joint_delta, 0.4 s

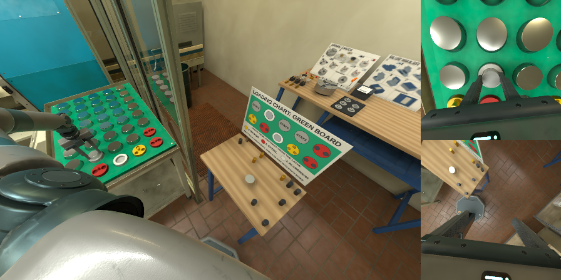R joints 130 76 -95 139 -58 104 -113, 333 -359 484, 0 0 -100, 0 -100 0, 128. L joints 35 89 -86 61 120 -47 31, 274 859 55, 0 0 -100, 95 -32 0, 49. Torso joints 943. Base. Head 25 50. Camera 123 33 764, 58 27 -77, 42 -91 0

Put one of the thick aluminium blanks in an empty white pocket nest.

R500499500500500500500500 L499497499494505499494514 B500500500
